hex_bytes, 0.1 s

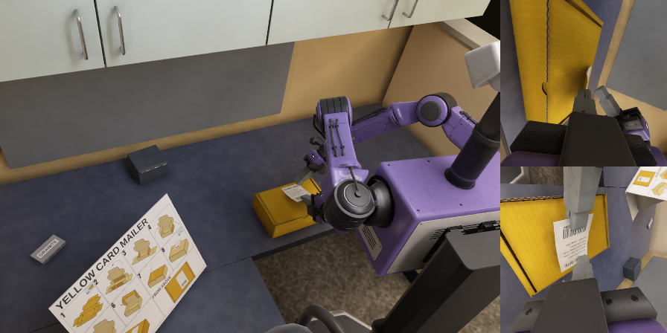R 289 1060 1003, -57 77 -29, -69 -64 -34, 0. L 309 1071 929, -37 50 78, -22 -87 45, 0. Base. Camera 1188, 7 71 70, 99 -11 0

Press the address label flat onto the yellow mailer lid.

7F97CC85D800800800FEB8087BD815800800800FFF800800800
